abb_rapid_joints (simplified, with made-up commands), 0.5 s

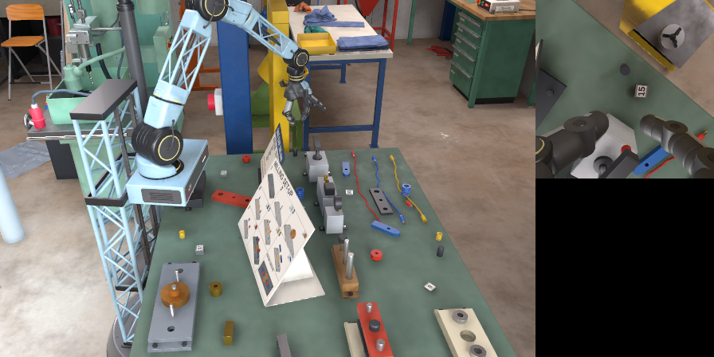R joints -55 28 -11 103 7 47 -4, 512 485 199, 4 4 -100, 69 72 5, 31, tips 0 -28 176, 30 122 159, 0 26 178, -30 125 157. Torso joints 558. Base. Camera 661 -1439 1103, -13 84 -53, 99 13 -2
MoveAbsJ [-55.2,28.0,-10.5,102.7,6.6,46.9,-4.4], v10, fine, tool0;
g_MoveTo 30.8;
Set_thumb [0.0,-28.4,175.8];
Set_index [30.3,122.1,159.4];
Set_middle [0.0,25.7,177.7];
Set_ring [-30.3,124.8,156.8];
Set_torso [558.3];
Set_base [0.0,0.0,0.0];

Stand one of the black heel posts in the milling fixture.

MoveAbsJ [-52.5,30.1,-4.7,103.4,4.4,43.3,-20.0], v100, fine, tool0;
g_MoveTo 31.2;
Set_thumb [0.0,-28.6,175.6];
Set_index [30.3,125.6,156.0];
Set_middle [0.0,26.0,177.8];
